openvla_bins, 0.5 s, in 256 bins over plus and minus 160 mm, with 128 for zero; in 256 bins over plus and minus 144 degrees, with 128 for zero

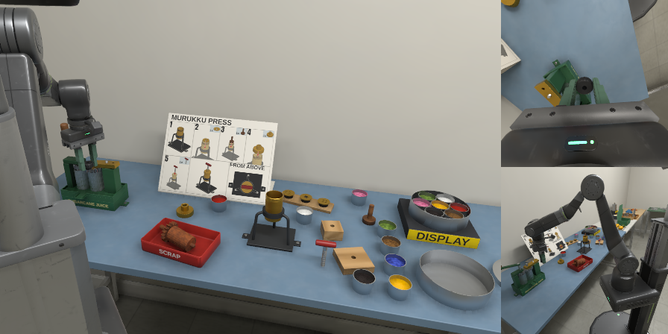R -502 -8 1160, -3 90 44, -57 34 -75, 31. Base. Camera 1533, 3 -90 -43

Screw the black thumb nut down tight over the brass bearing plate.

131 92 163 128 112 120 41 128 128 128
